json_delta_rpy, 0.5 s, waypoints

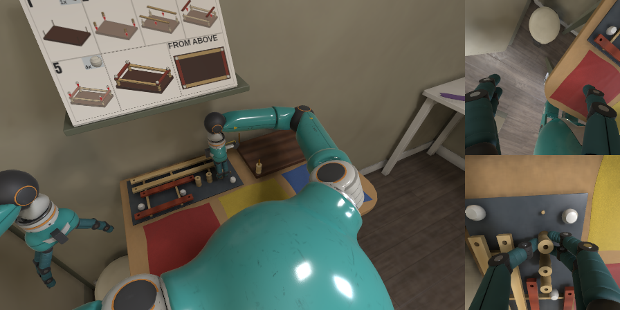R 481 -132 36, 1 1 -100, -99 16 0, 9, tips 0 -13 145, 12 16 147, -12 12 146. L 332 329 184, 0 -1 -100, 34 -94 1, 126, tips 0 75 145, 12 -74 147, -12 -74 147. Base. Camera -74 147 719, 61 -38 -69, -55 -84 -3

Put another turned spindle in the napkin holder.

{"right": {"position": {"x": 0.4, "y": -2.9, "z": 21.8}, "rotation": {"roll": 0.0, "pitch": 0.0, "yaw": -0.2}, "grip": 0.00, "thumb": {"thumb_x": 0.0, "thumb_y": 7.1, "thumb_z": -2.8}, "index": {"index_x": 0.0, "index_y": -7.3, "index_z": -2.6}, "middle": {"middle_x": 0.0, "middle_y": -4.2, "middle_z": -1.6}}, "base": {"forward": -0.2, "left": 0.2, "turn_left": 0.0}}
